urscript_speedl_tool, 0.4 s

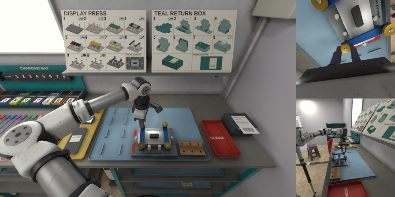R -28 480 406, 0 100 0, -22 0 -98, 27. Base. Head 0 38. Camera 562, 0 62 79, 100 0 0

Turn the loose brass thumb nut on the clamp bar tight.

speedl(in_tool([0.001, -0.003, 0.000, -0.01, -0.01, 2.07]), a=5)
rq_move(213)
set_base([0.000, 0.000, 0.000])
set_head([0.00, 0.00])
